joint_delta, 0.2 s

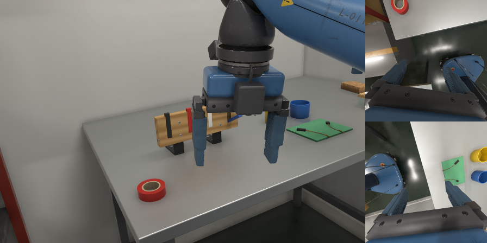R joints -19 22 94 3 -109 115, 552 -39 199, 11 10 -99, 99 -9 10, 94. L joints 28 11 104 1 -109 131, 467 415 166, 11 5 -99, -37 -93 -8, 94. Torso joints 768. Camera 156 632 353, 86 -38 -33, -43 -90 -9

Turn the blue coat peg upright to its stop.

R500503506500491501500 L499503509500488501500 T474
